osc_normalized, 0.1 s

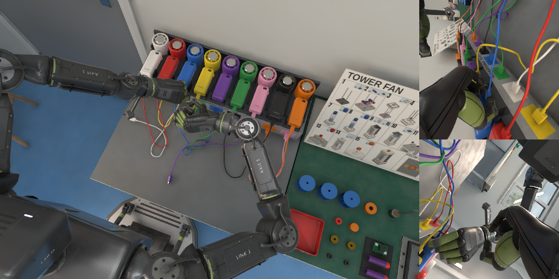R 489 -73 192, 57 82 -12, -82 56 -10, 8, tips 17 30 106, 18 63 107, 6 43 74, -10 40 66, -21 39 59. L 584 -21 94, 72 -1 -70, 10 99 9, 0, tips 20 -38 105, 18 -58 108, 7 -45 62, -11 -43 56, -22 -41 51. Base. Camera 174 -274 951, 30 10 -95, 34 -94 1

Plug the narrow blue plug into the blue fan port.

[-0.029, 0.029, -0.081, -0.083, -0.021, -0.132, 0.89, 0.000, 0.007, 0.001, 0.000, -0.006, 0.001, 0.000, 0.000, 0.000, 0.000, 0.000, 0.000, 0.000, 0.000, 0.000, -0.002, -0.001, 0.001, 0.000, 0.000, 0.000, 1.00, 0.000, 0.000, 0.000, 0.000, 0.000, 0.000, 0.000, 0.000, 0.000, 0.000, 0.000, 0.000, 0.000, 0.000, 0.000, 0.000, 0.000, 0.000]
